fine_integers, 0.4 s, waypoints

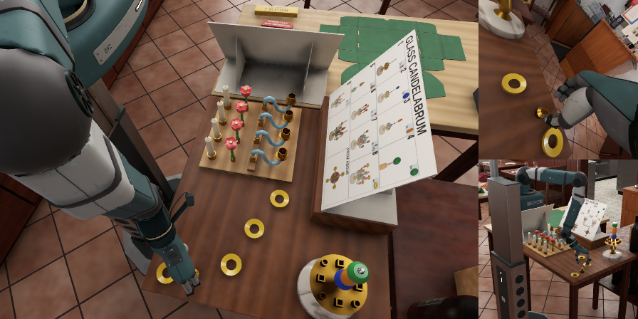R 299 -291 76, 0 0 -100, 60 -80 0, 42, tips 15 18 124, 21 75 125, 4 75 125. Base. Camera 476 -380 799, -15 50 -86, 98 21 -5
29881,-29139,7641,-29786,-9977,-2,4207,1522,1810,12415,2095,7496,12509,430,7538,12507,0,0,0

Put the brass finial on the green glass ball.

29898,-29219,1500,-29775,-9991,-18,4195,1539,1807,12412,2139,7452,12511,433,7534,12511,1,0,-2
